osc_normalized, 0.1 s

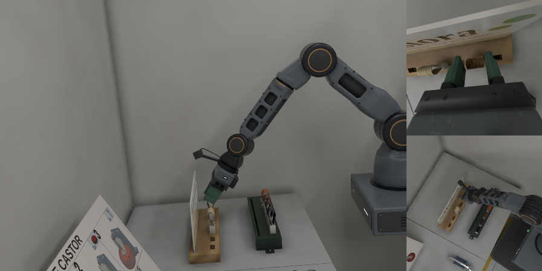R 629 18 103, 56 5 -82, 8 -100 0, 39. Camera 451 1373 602, 13 -97 -22, -99 -11 -10

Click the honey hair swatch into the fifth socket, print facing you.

[0.021, 0.003, -0.027, 0.001, 0.004, 0.001, 0.17]
